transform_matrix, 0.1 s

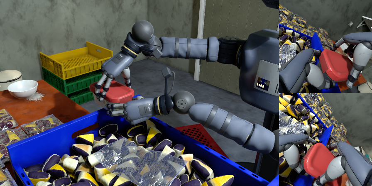R 614 -308 933, 0 -21 -98, 100 -3 0, 96, tips 15 -14 122, 24 107 124, 6 106 126, -10 41 62, -21 39 56. L 614 -282 894, -1 -95 -31, -100 1 0, 71, tips 15 -3 124, 24 -89 125, 6 -89 125, -10 -43 56, -22 -42 50. Camera 1107 398 1352, -58 -68 -44, -75 66 -1
right matrix: 0.026 1.000 -0.002 0.614 0.977 -0.025 -0.214 -0.308 -0.214 0.004 -0.977 0.933; gripper: 0.096; thumb: 0.015 -0.014 0.122; index: 0.024 0.107 0.124; middle: 0.006 0.106 0.126; ring: -0.010 0.041 0.062; little: -0.021 0.039 0.056
left matrix: -0.008 -1.000 -0.009 0.614 -0.310 0.011 -0.951 -0.282 0.951 -0.005 -0.310 0.894; gripper: 0.071; thumb: 0.015 -0.003 0.124; index: 0.024 -0.089 0.125; middle: 0.006 -0.089 0.125; ring: -0.010 -0.043 0.056; little: -0.022 -0.042 0.050

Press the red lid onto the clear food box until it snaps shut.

right matrix: 0.025 1.000 -0.002 0.614 0.977 -0.025 -0.214 -0.309 -0.214 0.004 -0.977 0.944; thumb: 0.015 -0.013 0.123; index: 0.023 0.105 0.125; ring: -0.010 0.041 0.064; little: -0.021 0.039 0.058
left matrix: -0.007 -1.000 -0.009 0.614 -0.310 0.010 -0.951 -0.282 0.951 -0.004 -0.310 0.895; gripper: 0.056; thumb: 0.018 -0.018 0.124; index: 0.023 -0.079 0.125; middle: 0.006 -0.084 0.124; little: -0.021 -0.041 0.051
